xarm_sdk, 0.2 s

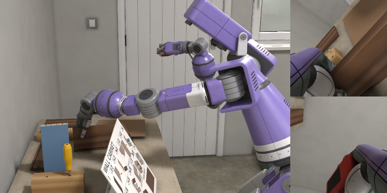R 541 -322 391, 67 -66 -34, 74 66 17, 35, tips 3 22 122, 21 68 125, 5 75 126, -14 66 122. L 748 181 83, 23 16 -96, -60 80 -1, 14, tips 15 -33 125, 21 -61 125, 4 -62 126, -12 -61 121. Base. Camera -242 1607 791, 40 -87 -29, -91 -42 -1
right.set_servo_cartesian([540.5, -322.1, 391.3, 153.5, 67.9, 106.9])
right.set_gripper_position(308)
right.move_thumb(3.2, 21.7, 122.4)
right.move_index(21.3, 68.5, 125.0)
right.move_middle(5.5, 74.5, 125.8)
right.move_ring(-14.2, 65.6, 121.6)
left.set_servo_cartesian([748.3, 180.9, 83.0, -179.7, 16.3, -143.1])
left.set_gripper_position(123)
left.move_thumb(15.0, -32.7, 125.0)
left.move_index(20.8, -61.3, 125.5)
left.move_middle(3.9, -62.0, 125.9)
left.move_ring(-12.1, -61.1, 121.5)
base.move(0.0, 0.0, 0.0)

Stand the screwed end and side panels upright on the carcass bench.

right.set_servo_cartesian([540.3, -321.9, 392.0, 153.5, 67.9, 106.9])
right.set_gripper_position(178)
right.move_thumb(11.2, 69.7, 99.6)
right.move_index(20.0, 40.2, 113.2)
right.move_middle(4.8, 54.9, 119.1)
right.move_ring(-12.6, 61.1, 120.5)
left.set_servo_cartesian([748.1, 181.2, 82.9, -179.7, 16.3, -143.1])
left.set_gripper_position(0)
left.move_thumb(15.5, -39.2, 123.0)
left.move_index(20.7, -58.9, 125.2)
left.move_middle(3.9, -58.9, 124.8)
left.move_ring(-12.1, -56.9, 121.3)
